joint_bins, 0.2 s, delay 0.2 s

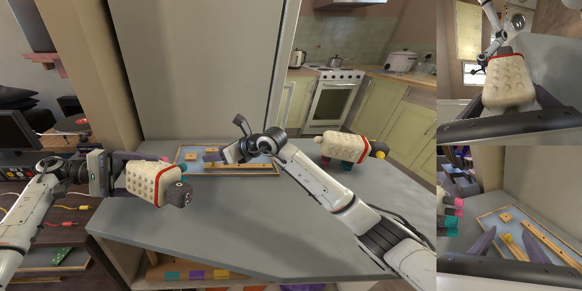R joints 48 29 -37 94 -133 60 5, 668 -101 86, 68 46 -57, 56 -83 0, 72. L joints 51 19 -14 52 -76 98 -156, 567 100 104, -9 -98 -18, -24 19 -95, 102. Torso joints 373. Base. Camera 158 -17 453, 83 -16 -54, -19 -98 0

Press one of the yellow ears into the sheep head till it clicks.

125 125 126 121 126 120 124 84 128 128 128 128 128 128 128 184 128 128 128 128
